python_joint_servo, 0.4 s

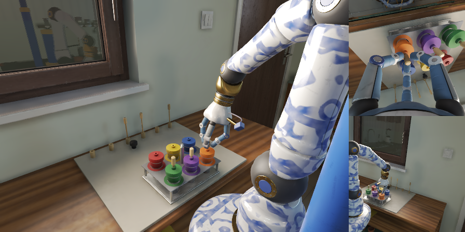R joints 1 -11 -24 137 11 50 -83, 323 -77 138, 15 17 -97, 61 76 23, 18, tips 0 -16 145, 14 9 146, -16 9 146. Torso joints 429. Base. Camera -76 410 522, 69 -59 -42, -65 -76 0
arm.servo_j([0.025, -0.199, -0.419, 2.393, 0.184, 0.880, -1.450])
arm.gripper.move(0.018)
arm.move_thumb(0.000, -0.016, 0.145)
arm.move_index(0.014, 0.009, 0.146)
arm.move_middle(-0.016, 0.009, 0.146)
torso.move(0.429)
base.move(0.000, 0.000, 0.000)

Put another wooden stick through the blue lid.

arm.servo_j([0.027, -0.213, -0.413, 2.380, 0.174, 0.903, -1.436])
arm.gripper.move(0.023)
arm.move_thumb(0.000, -0.019, 0.146)
arm.move_index(0.017, 0.010, 0.147)
arm.move_middle(-0.017, 0.009, 0.146)
